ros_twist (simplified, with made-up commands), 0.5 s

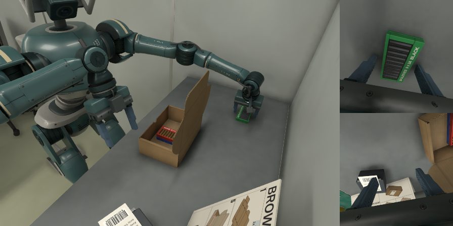R 418 -132 199, 34 -2 -94, 8 100 1, 78. L 623 437 17, -4 33 -94, -99 -12 0, 80. Base. Camera 757 -414 596, -43 67 -60, 83 56 3

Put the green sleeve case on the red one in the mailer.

right_twist: {linear: {x: 0.000, y: 0.000, z: 0.000}, angular: {x: 0.00, y: 0.00, z: 0.00}}
right_gripper: {position: 0.078}
left_twist: {linear: {x: 0.001, y: 0.002, z: -0.004}, angular: {x: -0.02, y: 0.00, z: 0.00}}
left_gripper: {position: 0.051}
cmd_vel: {linear: {x: 0.000, y: 0.000}, angular: {z: 0.000}}
